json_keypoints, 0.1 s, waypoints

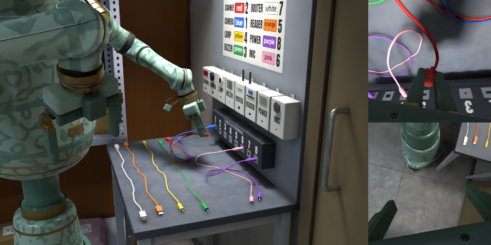R 358 -232 1165, -24 26 -93, 39 91 16, 110. L 304 489 946, 34 11 -93, -28 96 1, 16. Base. Camera 766 -740 1394, -38 88 -30, 92 39 -2
{"right": {"points": [386.6, -264.0, 1277.1, 332.4, -291.3, 1154.9, 383.2, -173.3, 1175.1]}, "left": {"points": [263.4, 475.9, 1058.0, 299.4, 506.1, 946.2, 309.5, 471.8, 945.9]}, "base": [0.0, 0.0, 0.000]}

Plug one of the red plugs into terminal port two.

{"right": {"points": [386.6, -263.3, 1276.4, 332.9, -291.3, 1154.1, 382.7, -173.0, 1174.2]}, "left": {"points": [244.5, 546.0, 1034.1, 273.6, 579.8, 922.3, 284.8, 563.3, 922.0]}, "base": [-0.2, -0.1, 0.001]}
